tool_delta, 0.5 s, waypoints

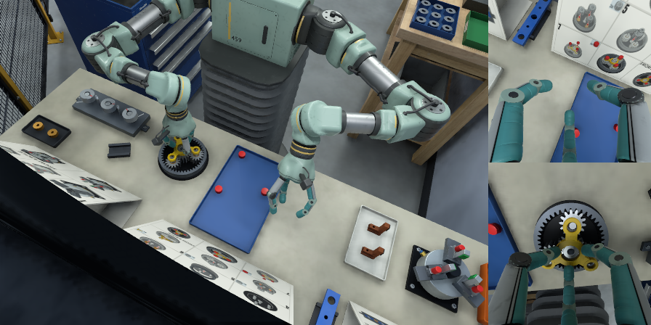R -137 815 561, 0 100 -1, -44 1 90, 36, tips 0 -25 146, 26 14 147, -20 10 147. L 160 738 325, -14 82 -56, -85 -40 -36, 62, tips 0 39 146, 33 -20 147, -33 -20 146. Base. Camera 896, 6 85 52, 100 -7 0

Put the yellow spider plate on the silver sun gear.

R500500505500500500485t500509497i486492495m514493494 L500500500500500500501t500500500i500500500m500500500 B500500500
